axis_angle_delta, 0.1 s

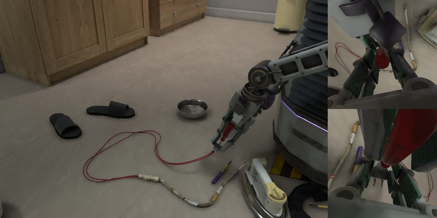R 485 -204 107, 81 3 -59, 30 -88 37, 33. L 475 -172 190, 18 -32 -93, -31 88 -37, 26. Camera 1084 489 756, -41 -77 -49, -88 48 -2

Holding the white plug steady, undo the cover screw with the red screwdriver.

right position: 0.0 0.0 0.0; gripper: 0.1
left position: 0.0 -0.1 -0.2; rotation: -0.25 -0.94 -0.22 0.1; gripper: 0.0
